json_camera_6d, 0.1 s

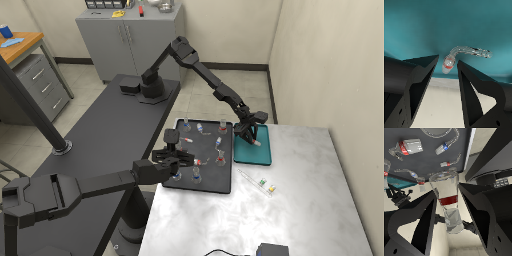R -51 83 862, 17 -25 95, -98 -10 15, 35. L 280 56 1011, 46 81 37, 61 -59 53, 32. Camera 819, -5 -67 -74
{"right": {"position": [-0.051, 0.083, 0.862], "rotation": [-0.054, 0.965, 0.257, -0.984, -0.095, 0.151], "gripper": 0.035}, "left": {"position": [0.280, 0.056, 1.011], "rotation": [-0.643, 0.017, 0.766, 0.615, -0.586, 0.528], "gripper": 0.032}}

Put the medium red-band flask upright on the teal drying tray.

{"right": {"position": [-0.051, 0.083, 0.861], "rotation": [-0.055, 0.965, 0.257, -0.984, -0.096, 0.150], "gripper": 0.030}, "left": {"position": [0.279, 0.055, 1.012], "rotation": [-0.644, 0.018, 0.765, 0.613, -0.587, 0.530], "gripper": 0.032}}
